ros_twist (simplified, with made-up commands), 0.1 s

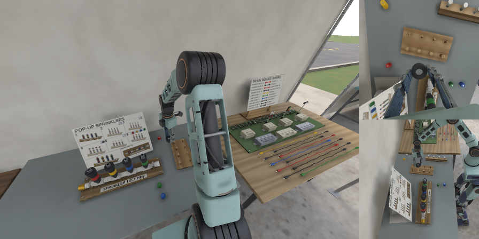R 536 -14 172, 1 0 -100, -93 -36 -1, 47. Base. Camera 1 106 754, 74 -27 -62, -34 -94 0

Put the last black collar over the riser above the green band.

twist: {linear: {x: -0.075, y: 0.201, z: 0.047}, angular: {x: -0.01, y: 0.01, z: 1.80}}
gripper: {position: 0.036}
cmd_vel: {linear: {x: 0.000, y: 0.000}, angular: {z: 0.00}}
